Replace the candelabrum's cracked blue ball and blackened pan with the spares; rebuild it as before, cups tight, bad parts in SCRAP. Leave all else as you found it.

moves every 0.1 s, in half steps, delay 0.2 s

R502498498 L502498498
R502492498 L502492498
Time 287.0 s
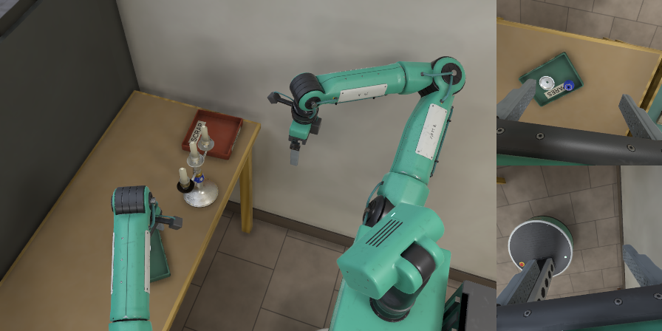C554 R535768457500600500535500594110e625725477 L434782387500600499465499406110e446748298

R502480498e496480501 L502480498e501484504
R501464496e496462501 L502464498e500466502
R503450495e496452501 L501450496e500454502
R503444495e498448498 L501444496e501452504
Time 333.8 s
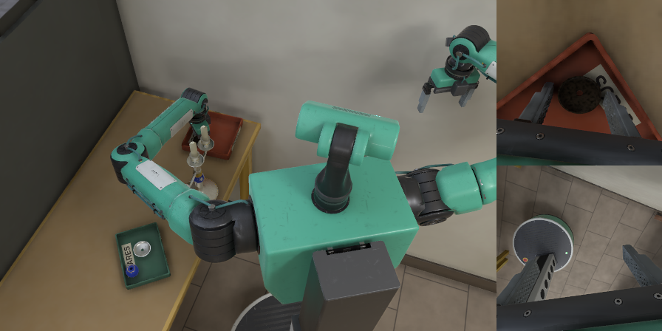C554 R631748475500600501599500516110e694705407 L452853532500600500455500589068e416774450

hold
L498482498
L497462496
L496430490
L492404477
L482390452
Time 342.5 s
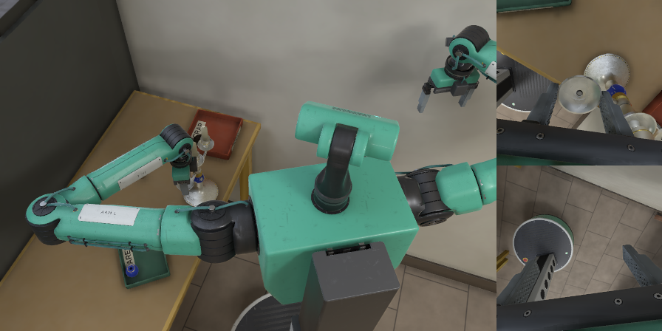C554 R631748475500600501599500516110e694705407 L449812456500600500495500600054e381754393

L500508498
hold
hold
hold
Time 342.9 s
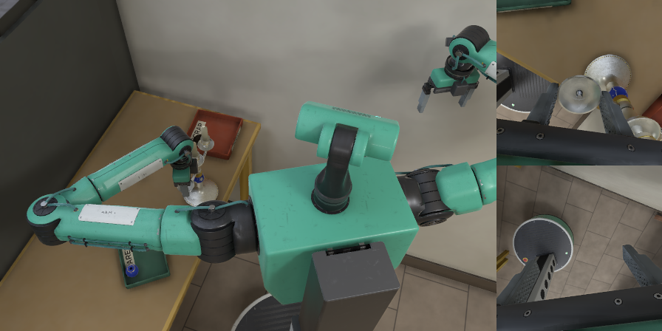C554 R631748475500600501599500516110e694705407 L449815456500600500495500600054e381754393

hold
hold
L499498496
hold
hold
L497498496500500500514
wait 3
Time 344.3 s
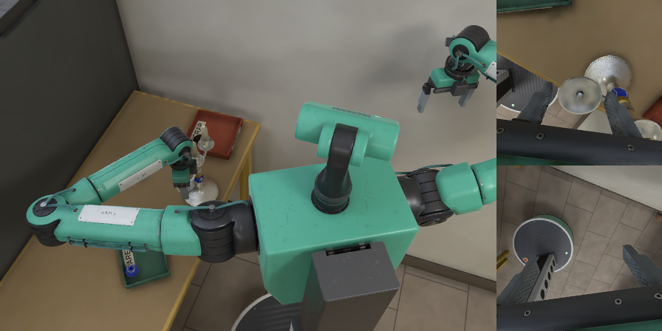C554 R631748475500600501599500516110e694705407 L449814455500600500495500600068e380754393

L473456519500500500495
L449472538
L428496558500500500495
L414518568
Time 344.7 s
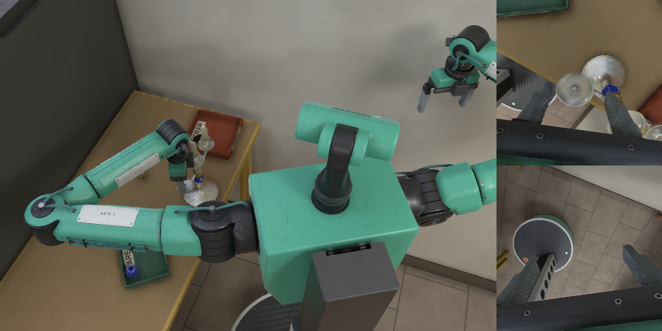C554 R631748475500600501599500516110e694705407 L445806459500600501495499600063e380752392

L408534573500500500495
L406544574e503504520
L408550573500500502495
L414552570502500502500
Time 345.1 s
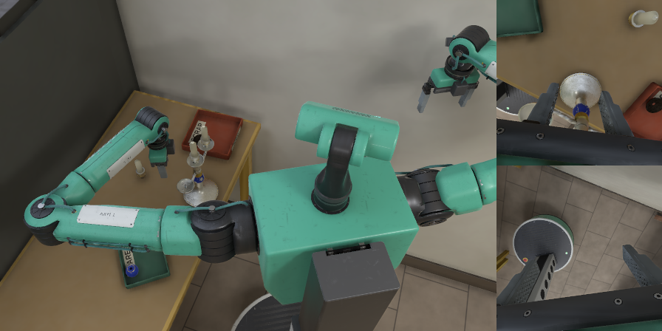C554 R631748475500600501599500516110e694705407 L427811474501600500495500600053e381753394

L419554565502500502497
L432548555
L446538543
L464528528
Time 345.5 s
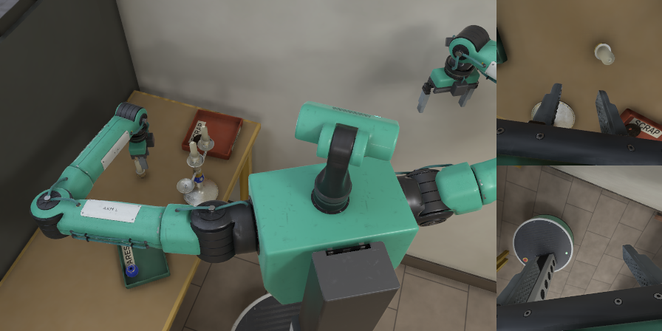C554 R631748475500600501599500516110e694705407 L409822488500600500495500600045e382756401

L480518515
L491508506
hold
L502498498500500500500
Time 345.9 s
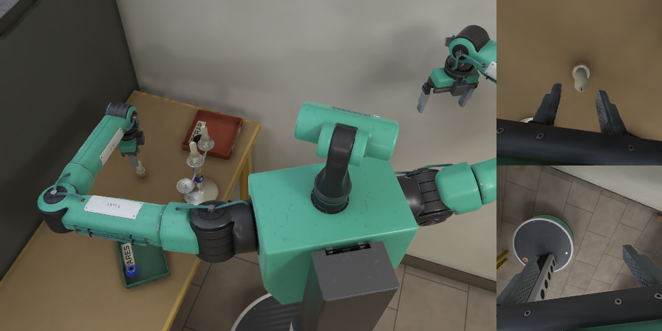C554 R631748475500600501599500516110e694705407 L402827494500600500495500600045e383758404

L502498498
L502500500
L500508500
L502522498
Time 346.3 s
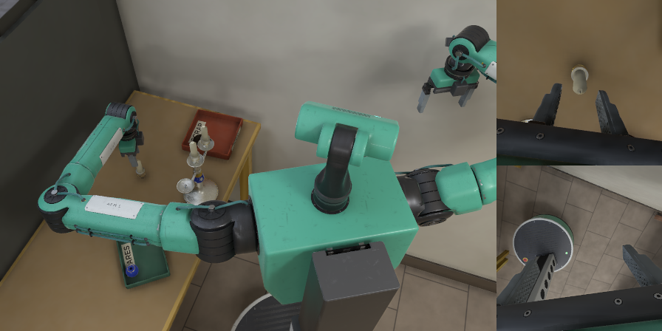C554 R631748475500600501599500516110e694705407 L402828494500600500495500600045e383758404

L502544498
L504562499
L502570500
L502568498
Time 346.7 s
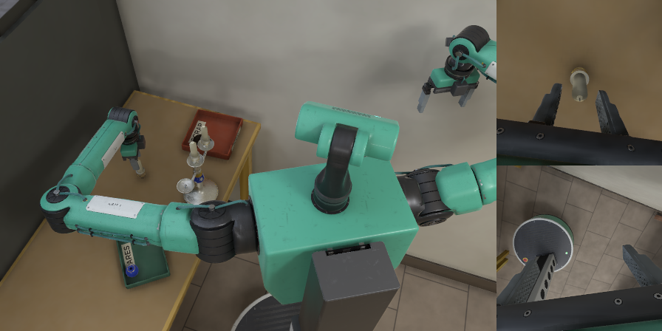C554 R631748475500600501599500516110e694705407 L402836494500600500495500600045e384761405

L502552498
L504532497
L502512498
L500502498
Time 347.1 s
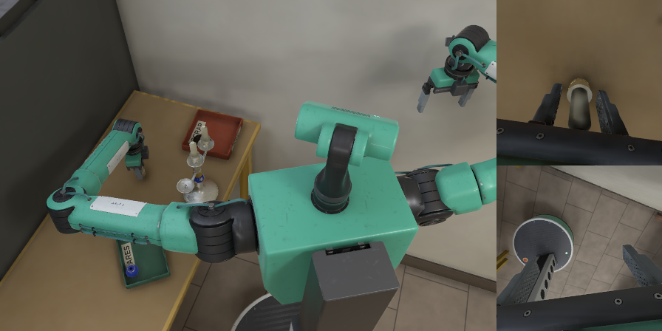C554 R631748475500600501599500516110e694705407 L403848494500600500495500600045e386765407

hold
hold
L500498500500500500460
L498498500500500500460
L498498498500500500460
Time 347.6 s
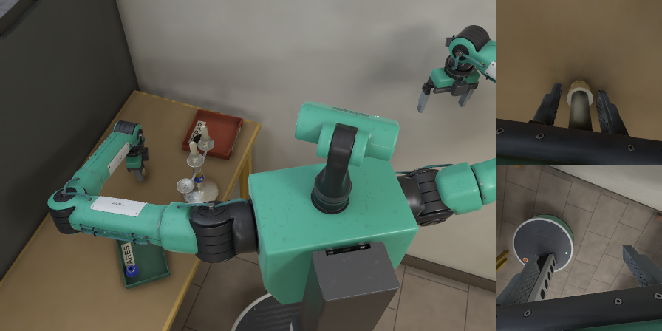C554 R631748475500600501599500516110e694705407 L403849494500600500495500600044e386766407

L500498498502500500472
hold
L502498498500500500500
hold
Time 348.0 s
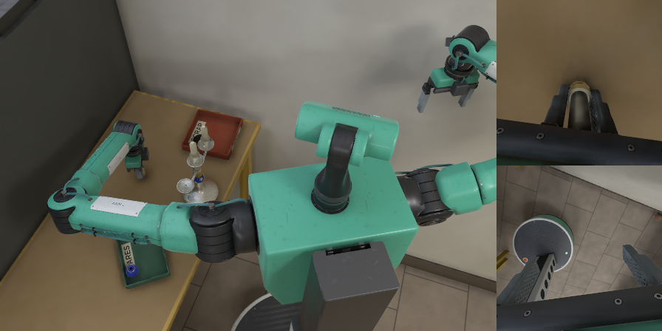C554 R631748475500600501599500516110e694705407 L402849494500600501495499600028e385765407

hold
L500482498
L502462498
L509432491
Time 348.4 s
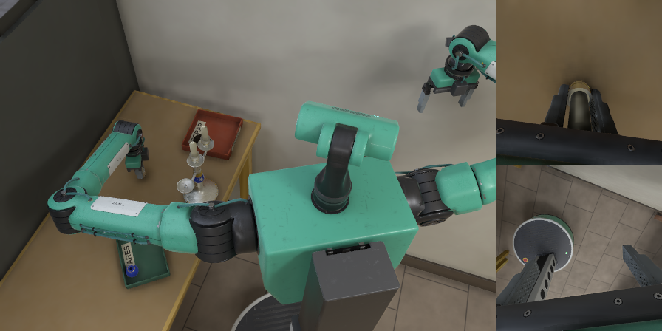C554 R631748475500600500599500516110e694705407 L402848494500600500495500600028e385765407

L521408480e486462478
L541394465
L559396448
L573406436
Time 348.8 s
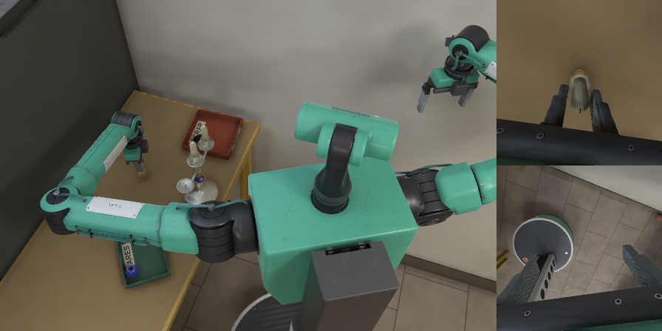C554 R631748475500600500599500516110e694705407 L407830490500600501495499600020e383758402

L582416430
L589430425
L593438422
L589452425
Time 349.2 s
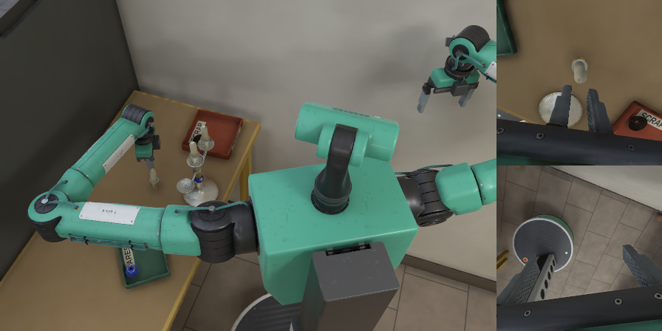C554 R631748475500600500599500516110e694705407 L423813477500600501495499600004e381753394

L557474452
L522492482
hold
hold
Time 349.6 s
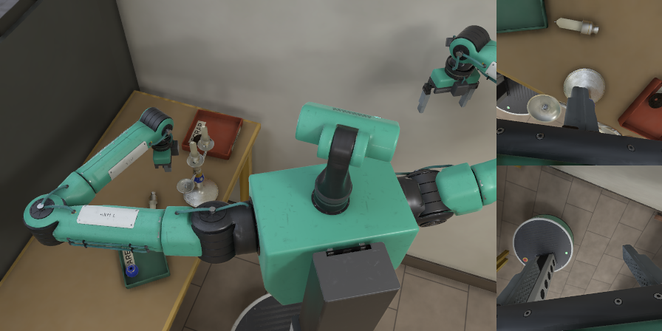C554 R631748475500600501599500516110e694705407 L436806467500600501495499600000e380752392

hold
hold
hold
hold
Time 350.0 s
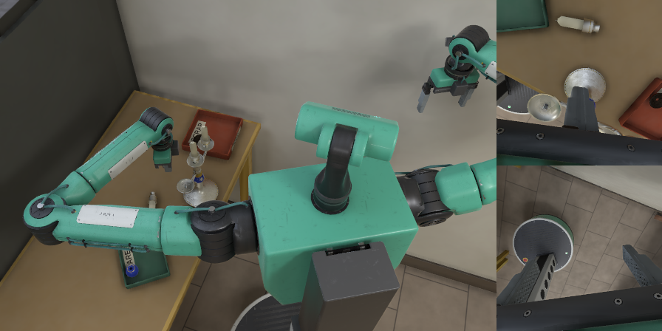C554 R631748475500600501599500516110e694705407 L436806467500600500495500600000e380752392

L491510495501516506540
L478524489500534514540
L463546482504558524540
L448564480509576531530
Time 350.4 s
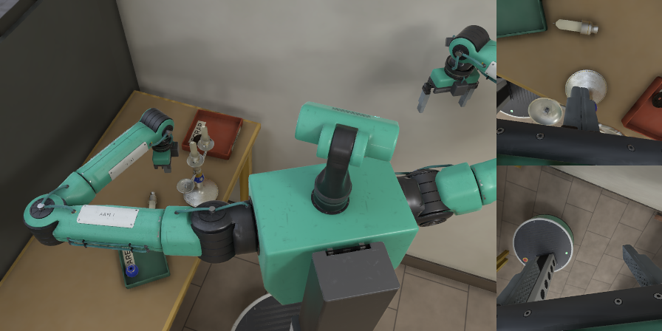C554 R631748475500600501599500516110e694705407 L434809466496600500507500600021e380752392

L442576479514586534500
L440578479519588531500
L442580481525590528500
L445578482528590524500
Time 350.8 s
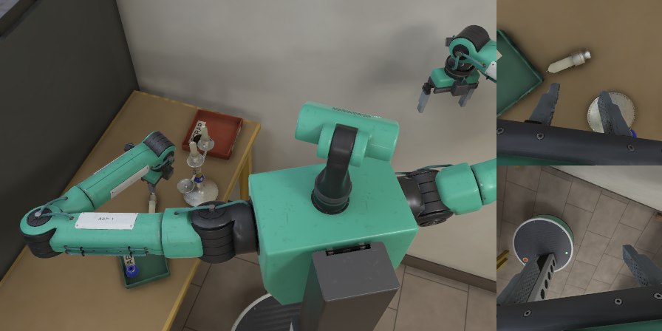C554 R631748475500600500599500516110e694705407 L422824462478596517561499579051e379752380

L453570487531590519500
L464558492530584513500
L479540493526564508500
L487524496517542503500
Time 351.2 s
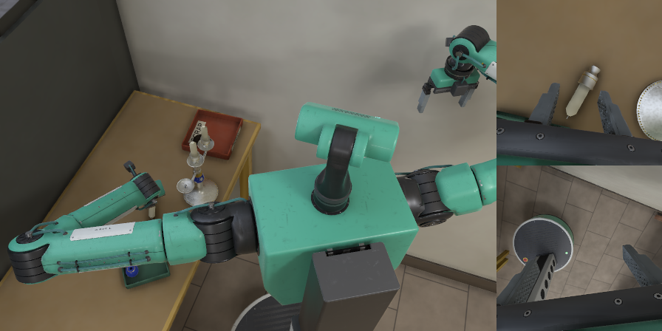C554 R631748474500600501599500516110e694705407 L412839460487586549597500526051e380745363

L495510497510522500500
L500502498
hold
hold
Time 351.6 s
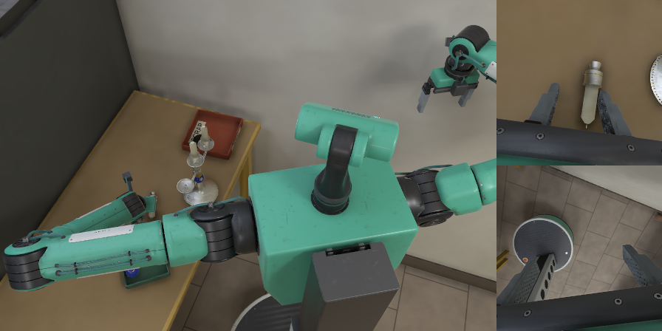C554 R631748475500600500599500516110e694705407 L410843459496582558600500506051e380743360

hold
hold
L502498500
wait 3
L509500503
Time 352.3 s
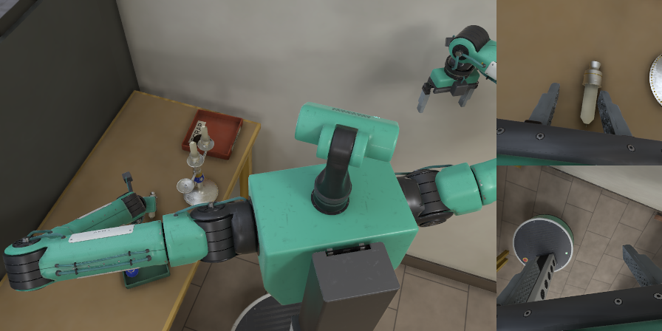C554 R631748475500600501599500516110e694705407 L411843459496582558600500507051e380743360

L518504509
L523510517
L524518523500502500500
L514528526
L504534526
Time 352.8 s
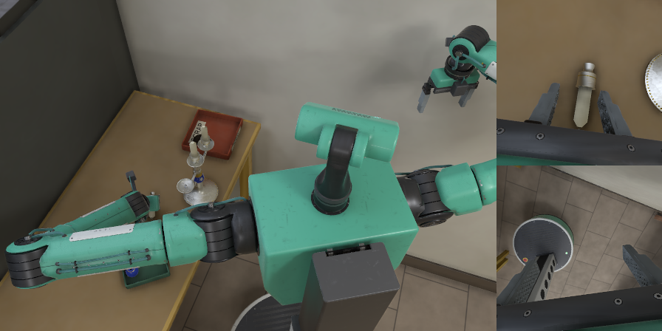C554 R631748475500600501599500516110e694705407 L414844462496582558600500506051e380747365

L499530520
L500520514
L501510506500502500500
hold
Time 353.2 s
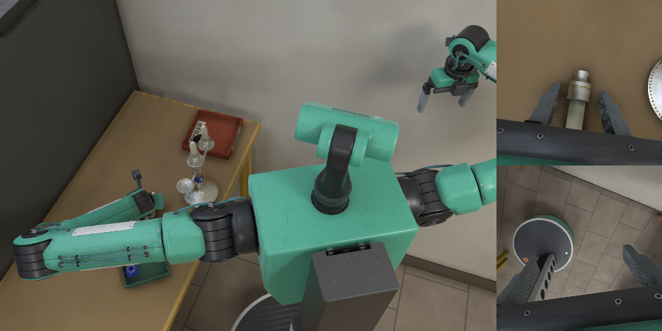C554 R631748475500600501599500516110e694705407 L415851467497582557600500506051e379752371

hold
hold
L500498498500500500460
L500498498500500500460
L500498500500500500460
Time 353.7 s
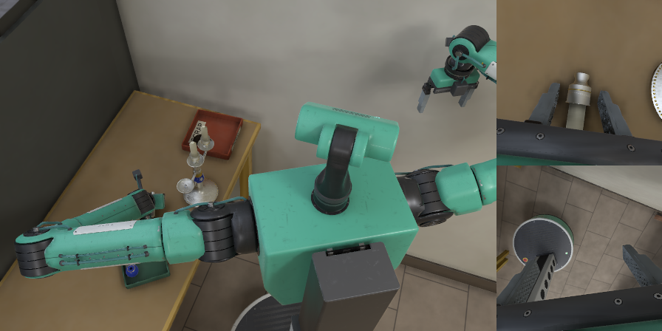C554 R631748475500600501599500516110e694705407 L415852468497582557600500505050e379752371

hold
hold
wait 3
L502486498
L502476498
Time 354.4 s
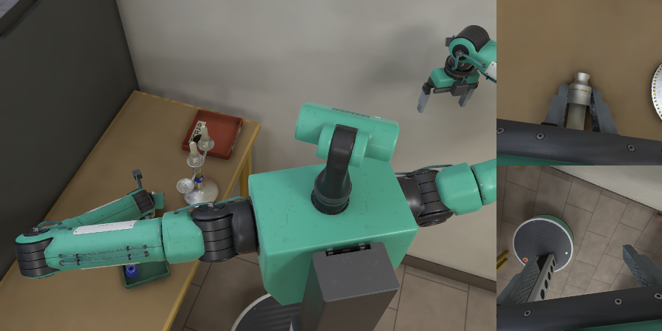C554 R631748475500600501599500516110e694705407 L415852468497582557600500505028e379752371

L499472496500498500500
L500474498498496500500
L500482498490492500500
L495490497482486499500
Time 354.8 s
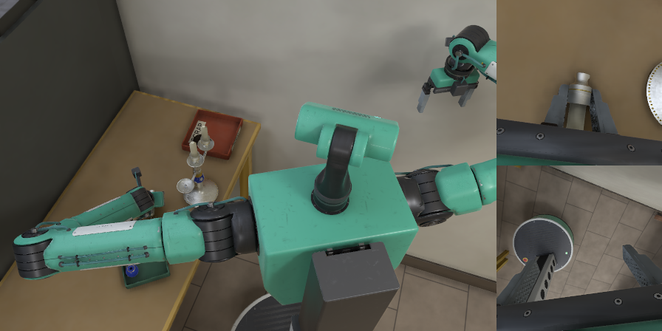C554 R631748475500600501599500516110e694705407 L415848467497582557600500506028e379750369

L495494497473480496500
L495496497469476495500
L495496497468474493500e498508541
L495498495468474491500
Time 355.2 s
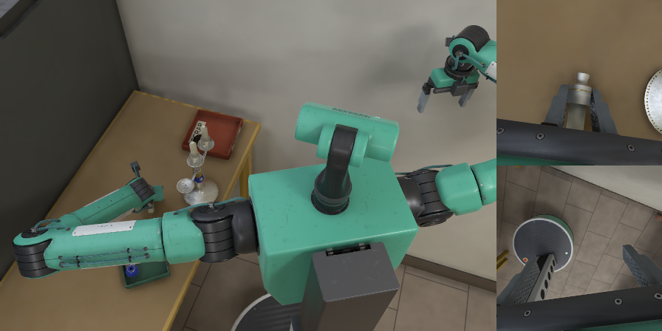C554 R631748475500600501599500516110e694705407 L414846467493590543599500517028e379752373

L493498497468474491500
L497502494468474489500
L496500499470474489500
L496500499471474486500
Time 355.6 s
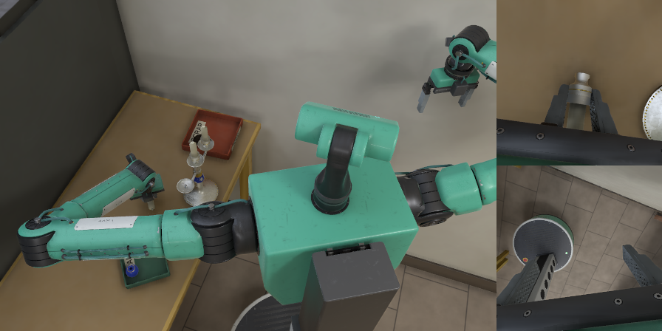C554 R631748475500600501599500516110e694705407 L413846467493598520593500536028e379754382

L498500498471474484500
L500500498471474482500
L500498498473474482500
L500498498475474480500
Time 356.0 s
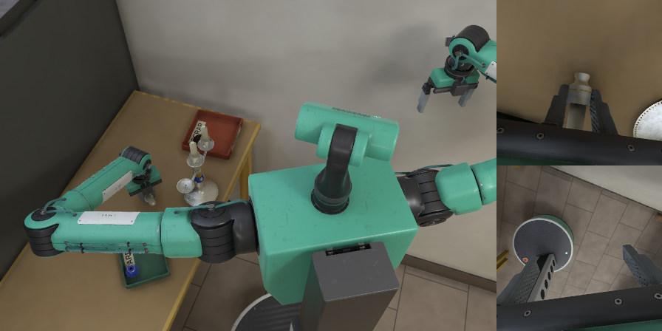C554 R631748475500600501599500516110e694705407 L412847467502600498585500553028e380756389

L500500498475474480500
L502500500476474477500
L502498502478474477500
L502498502478474475500
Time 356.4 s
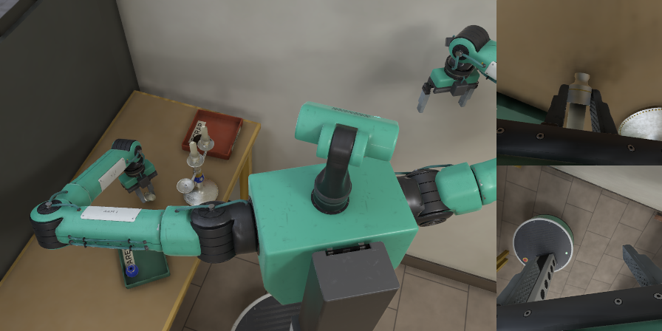C554 R631748475500600501599500516110e694705407 L412847467518596480573500569028e381759395

L502498502480476475500
L502498502482474475500
L503498504481474473500
L501498504483474472500
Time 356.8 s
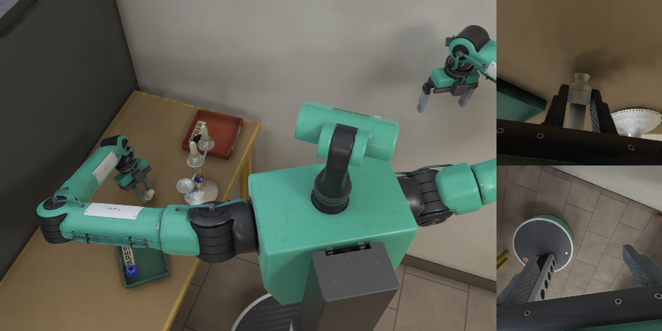C554 R631748475500600501599500516110e694705407 L413847467540587472558500581028e383762399

L503498506485474470500
L503498506485474470500
L501496508487476472500
L501496506490478473500
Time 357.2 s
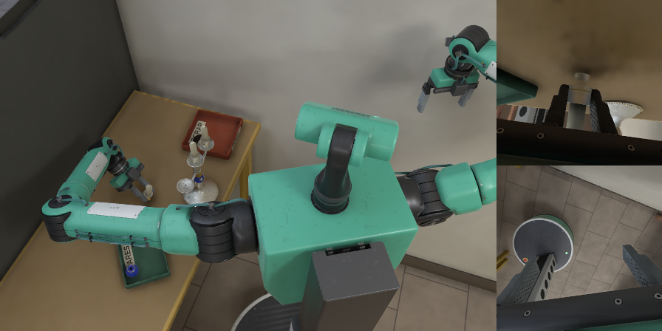C554 R631748475500600501599500516110e694705407 L413847469563573472541500591028e384766401

L501498504495482479500
L500502502498488486500
L500500502499494494500
hold
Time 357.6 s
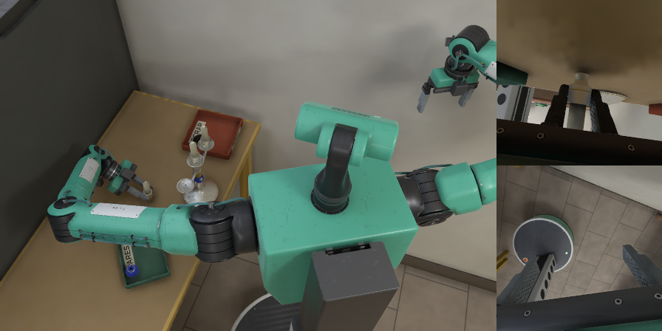C554 R631748475500600501599500516110e694705407 L413847470578559478527500596028e385770402

hold
hold
L502500498
L502502498
L500504498
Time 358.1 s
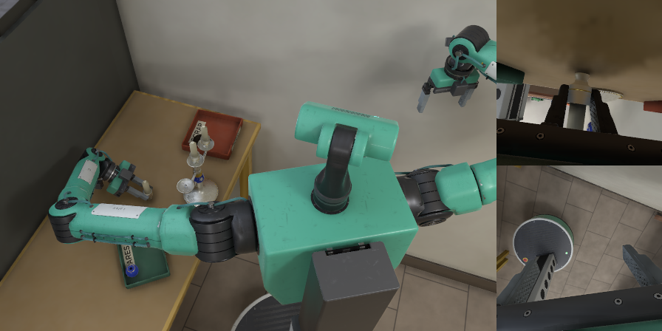C554 R631748475500600501599500516110e694705407 L413847471579558479526500597028e385770402

L500504498
L500504498
L502504498
L502498498
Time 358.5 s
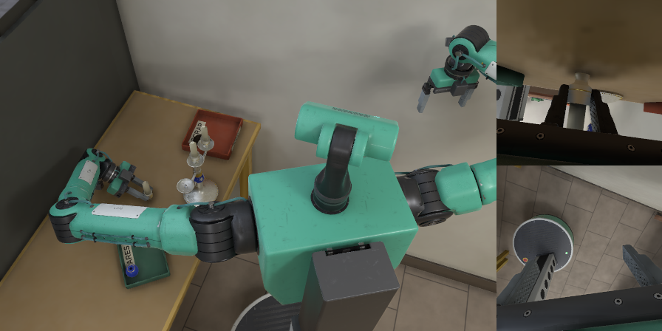C554 R631748475500600501599500516110e694705407 L413848471579558479526500597028e386771403

hold
hold
hold
hold
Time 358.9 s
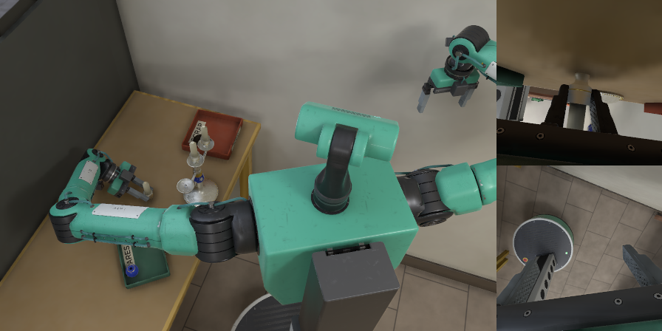C554 R631748475500600500599500516110e694705407 L413848470579558479526500597028e386771403

hold
L500498500500500500517
hold
hold
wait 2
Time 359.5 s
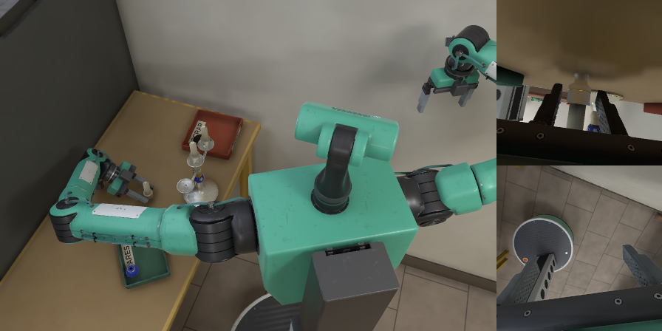C554 R631748475500600501599500516110e694705407 L413848471579558479526500597045e386771403

hold
L498496498501500508500
L498496498504500515500
L496494499508500525500
L496494499509500531500
L496492501510500535500
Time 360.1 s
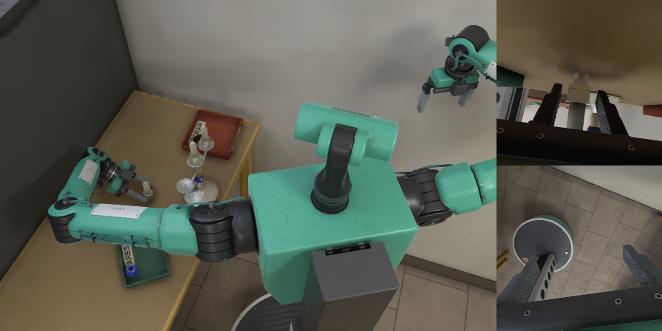C554 R631748475500600501599500516110e694705407 L413848471574564480526500597045e384768400

L498494500510500537500
L498496498510500537500
L500496498510500537500
L502496498510500537500
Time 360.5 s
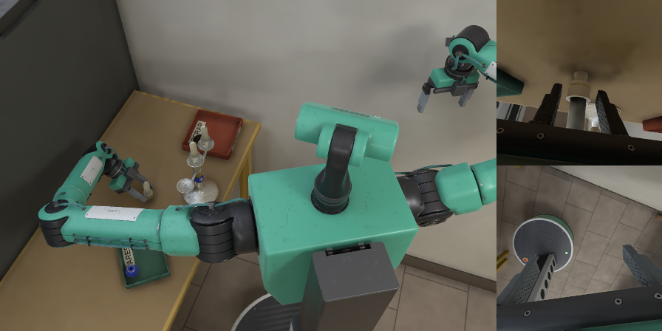C554 R631748475500600500599500516110e694705407 L412847471556582485526500597045e382762395

L502498500510500537500
L502500498510500537500
L502502498510500537500
L502504498510500535500
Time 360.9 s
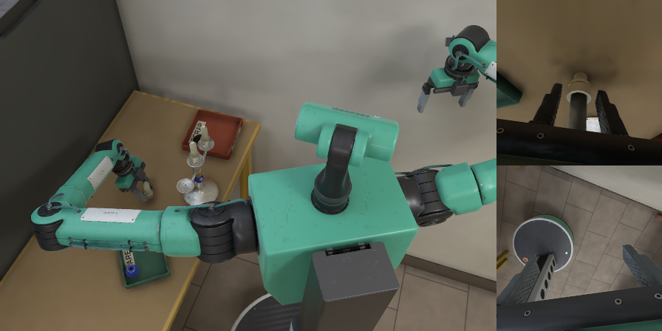C554 R631748475500600501599500516110e694705407 L412847471532594491526500596045e381758391

L500506498509500533500
L500504498509500529500
L500502500505500521500
L500500500504500512500
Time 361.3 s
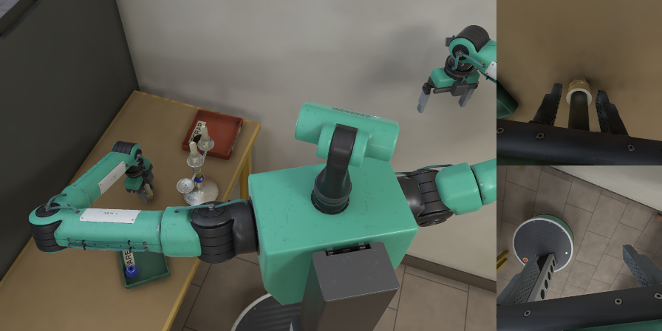C554 R631748475500600501599500516110e694705407 L412848471507600498526500596045e381758391

hold
hold
hold
hold
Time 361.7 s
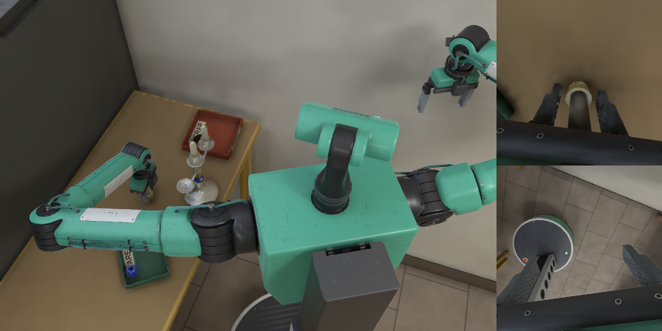C554 R631748475500600501599500516110e694705407 L412848471500600501527499596045e381758391

L502498498500500500460
L502498498500500500460
L500498498500500500465
hold
hold
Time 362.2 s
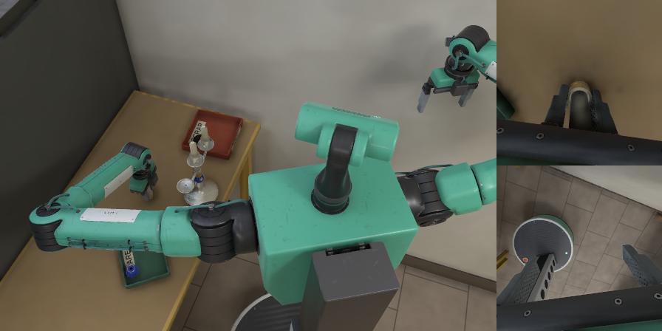C554 R631748475500600501599500516110e694705407 L412848471500600500527500596028e381758391

hold
L502484498
L502464498
L505432495500498500500
L511406492
L526386488500496500500
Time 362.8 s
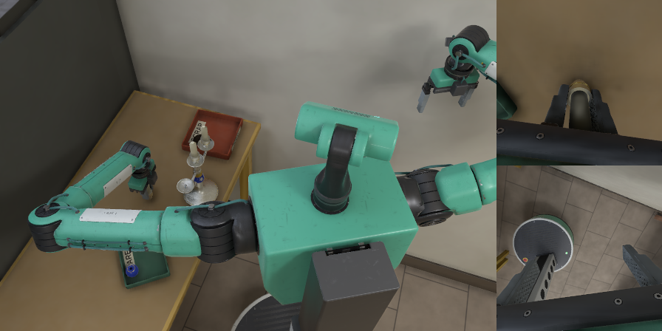C554 R631748475500600500599500516110e694705407 L412844471500600501526500596028e380756389

L542380481498494500500
L564386472498494500500e497476494
L581400465500494500500e498478502
L597422458500496500500
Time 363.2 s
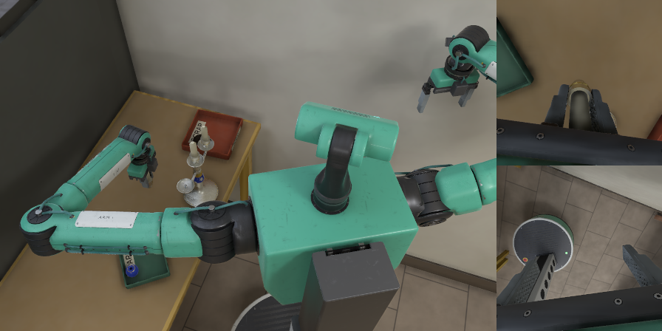C554 R631748475500600501599500516110e694705407 L418820468499600500523500597028e379750385

L602442455498496498500
L595464459498494498500
L580482467500494498500
L557494475
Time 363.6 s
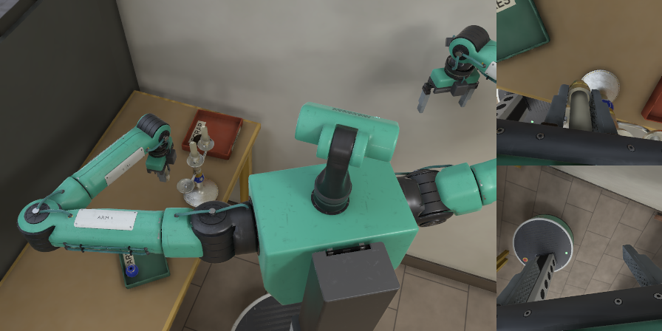C554 R631748475500600500599500516110e694705407 L438805460500600500519500598028e380749389

L534500484500498500500
L517500491
hold
hold
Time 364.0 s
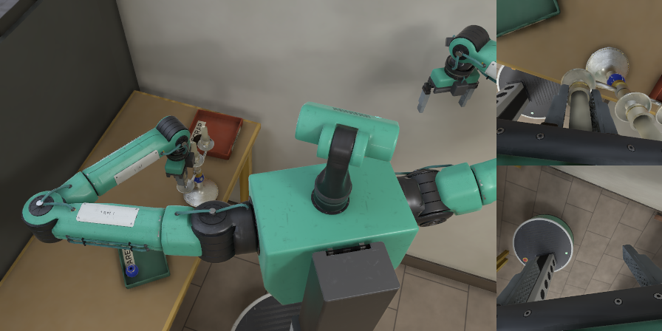C554 R631748475500600501599500516110e694705407 L449804456499600500517500599028e380750394

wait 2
L500500500
L502502500
L502506498
L500508498
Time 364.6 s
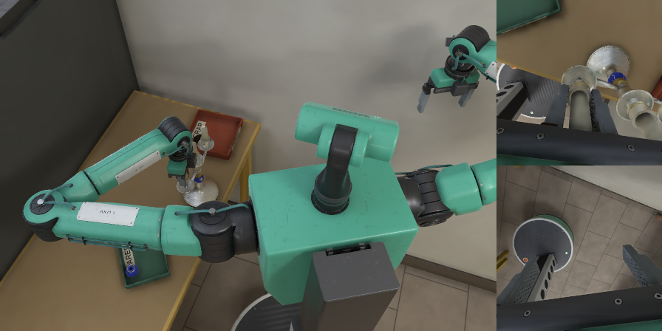C554 R631748475500600501599500516110e694705407 L449805456500600500517500599028e380750394

L500508498
L500508498
L500508498
L500506498
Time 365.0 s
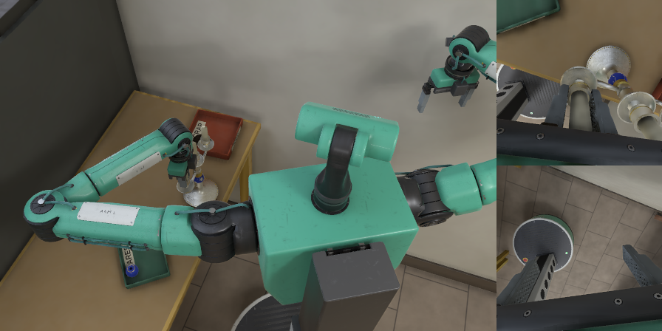C554 R631748475500600501599500516110e694705407 L449807456500600500517500599028e380751394

hold
hold
L502500498500528500500
L502500498500558500500
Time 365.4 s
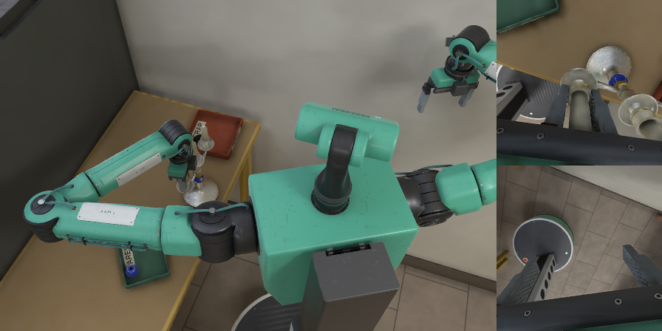C554 R631748475500600501599500516110e694705407 L449807456500600500517500599028e380751394

L502500498500584500500e501492504
L502500498500600500500
L502500498500608502500
L502500498500608502500
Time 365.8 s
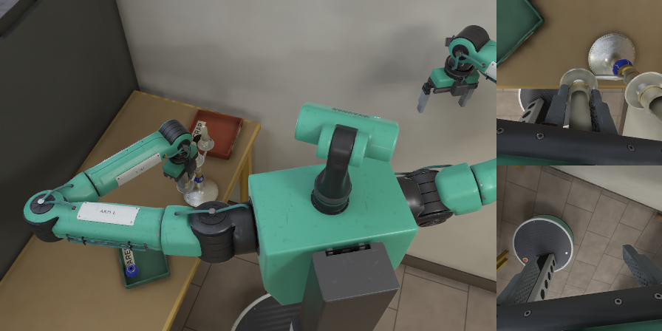C554 R631748475500600501599500516110e694705407 L449807456500600500566500575028e380750394

L502500498500608502500
L502500498500608502500
L502500498500608502500
L502500498500610502500e501494506
